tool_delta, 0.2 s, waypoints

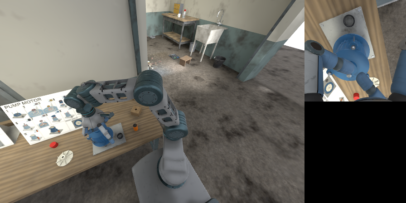R -304 549 284, -4 100 0, -65 -3 -76, 13, tips 0 -16 127, 124 0 138, 0 16 128, -124 0 138. Base. Camera 734, 0 74 67, 100 0 0

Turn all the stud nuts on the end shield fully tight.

R507488508500500449501t500500500i500500500m500500500r500500500 B500500500
